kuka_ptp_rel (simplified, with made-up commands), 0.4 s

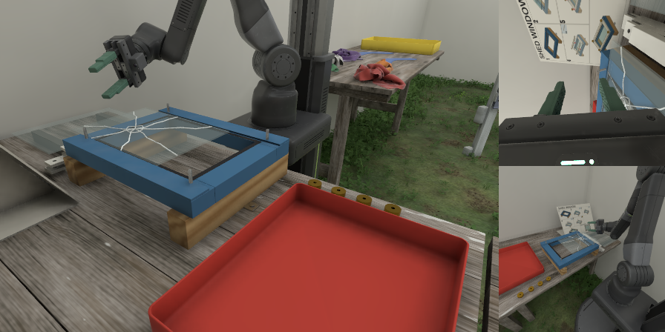R joints 38 32 123 -66 -62 118, 520 -165 179, 91 32 -28, -28 -3 -96, 52. Torso joints 413. Base. Camera 904 496 336, -73 -51 -46, -58 82 1

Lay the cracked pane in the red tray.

PTP_REL {A1 13.60, A2 16.13, A3 -21.21, A4 -37.12, A5 -29.45, A6 1.60}
